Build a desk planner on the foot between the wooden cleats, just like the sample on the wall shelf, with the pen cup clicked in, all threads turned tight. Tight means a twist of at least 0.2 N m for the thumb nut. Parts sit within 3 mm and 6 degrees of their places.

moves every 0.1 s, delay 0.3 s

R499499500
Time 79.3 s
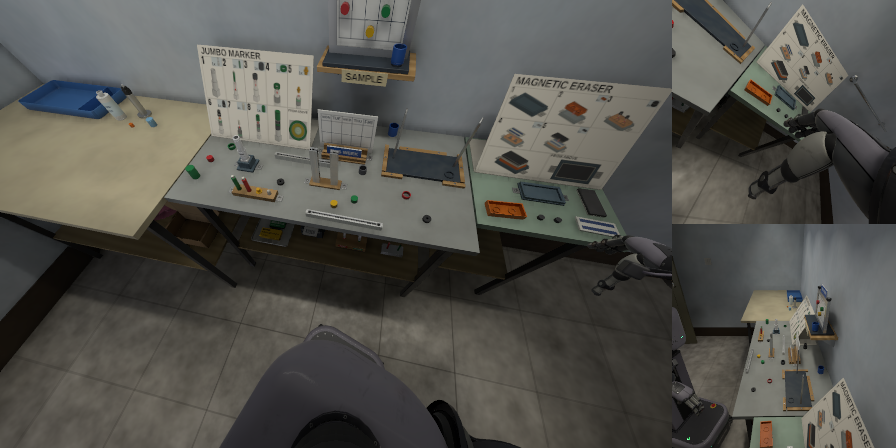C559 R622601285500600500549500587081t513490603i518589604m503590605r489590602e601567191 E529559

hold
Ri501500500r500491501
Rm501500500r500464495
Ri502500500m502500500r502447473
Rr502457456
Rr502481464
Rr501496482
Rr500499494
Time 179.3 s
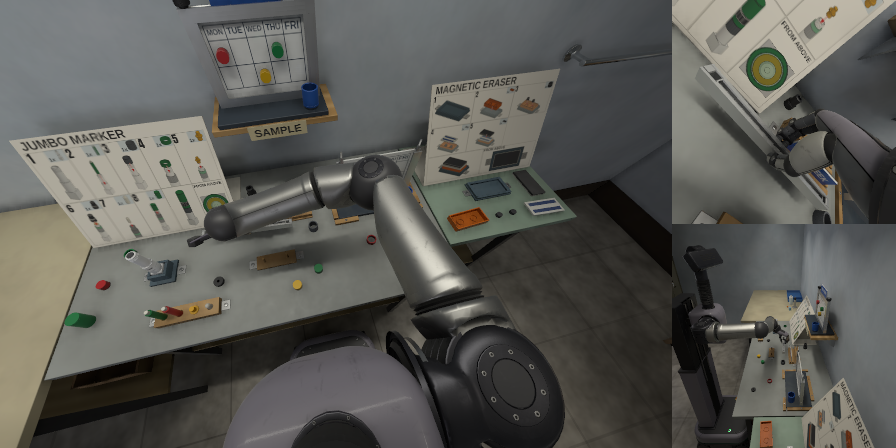C559 R440635328500600500481500598011t513526604i520550605m506550605r492535548e518570311 E488559

R558466514e563481495
R558465514500499500500e562484490
R558466515
R558467517
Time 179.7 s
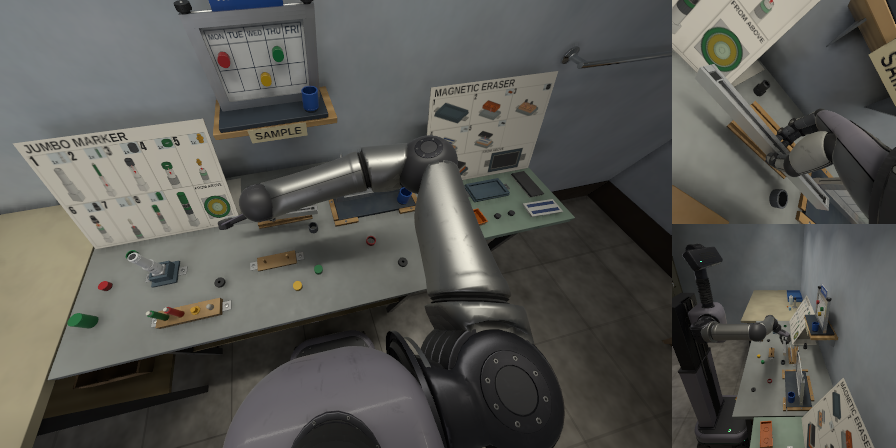C559 R459626333500600500481500598011t513526604i520550605m506550605r492536547e537564314 E488559

R558468519
R558469520
R557469522500499499500e550498473
R557470524
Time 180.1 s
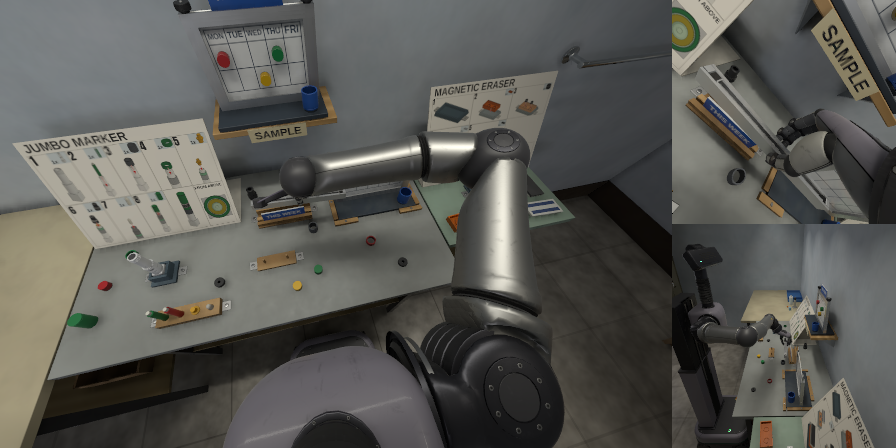C559 R481613340499600500480500598011t513526604i520550605m506549605r492536547e563557307 E488559

R556472526i499495499m499492496
R555474529
R554477533
R552479537500499500500
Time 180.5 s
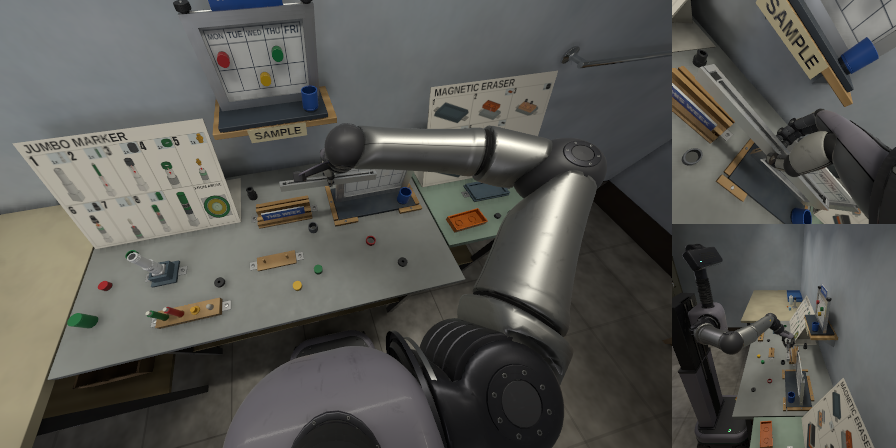C559 R500604347500600500479500598011t513526604i520550605m506549605r492536547e578557298 E488559

R550482538e514506488
R543484534
R533488527
R521492517
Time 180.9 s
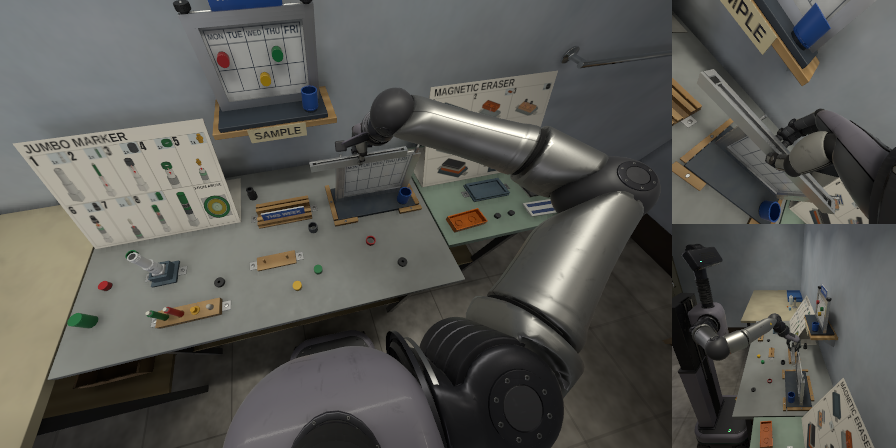C559 R518597359500600500479500598011t513526604i520550605m505549605r492536547e586557292 E488559

R510495508
hold
hold
hold
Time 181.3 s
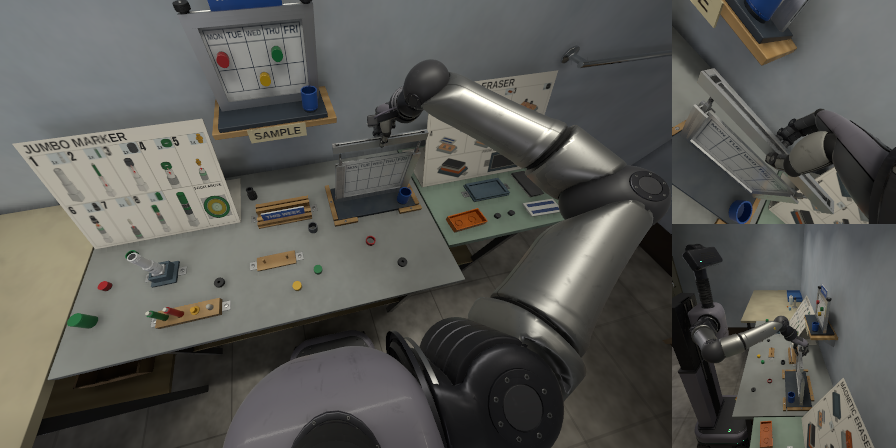C559 R529593367500600500478500598011t513526604i520550605m505549605r492536547e587558291 E488559

hold
R499499499
hold
R498499499
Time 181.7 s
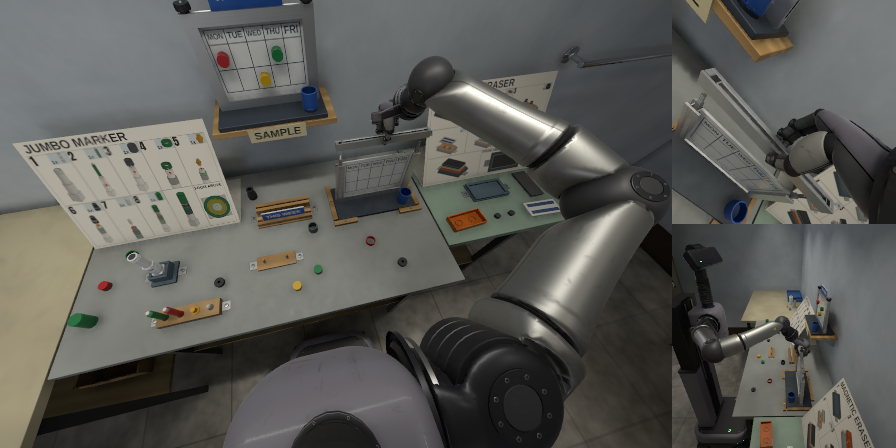C559 R529593368500600500478500598011t513526604i520550605m505549605r492536547e587558291 E488559

hold
hold
hold
R499500499500499500500
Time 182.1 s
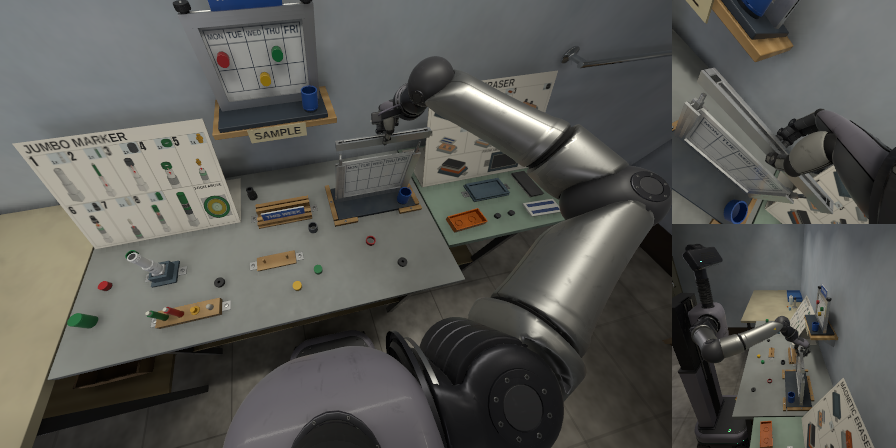C559 R529593368500600500478500598011t513526604i520550605m505549605r492536547e587558291 E488559

R499501498500498501500
R499504498501497502500t499514495
R499506498501497503500
R499508498501497502500
